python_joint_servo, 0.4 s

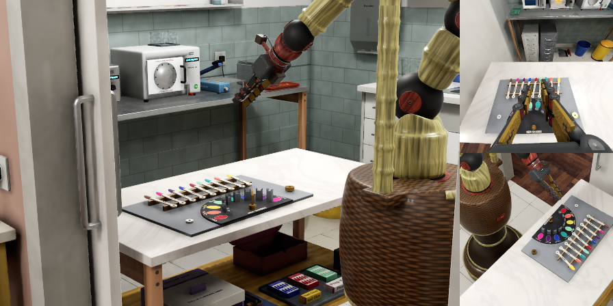R joints -24 -30 45 119 88 -13 104, 521 147 329, 74 8 -67, 10 -99 0, 21. Torso joints 240. Camera -992 1401 648, 76 -61 -24, -63 -78 -1
arm.servo_j([-0.413, -0.532, 0.782, 2.082, 1.543, -0.229, 1.809])
arm.gripper.move(0.021)
torso.move(0.240)

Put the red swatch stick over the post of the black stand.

arm.servo_j([-0.414, -0.526, 0.772, 2.087, 1.534, -0.230, 1.820])
torso.move(0.199)
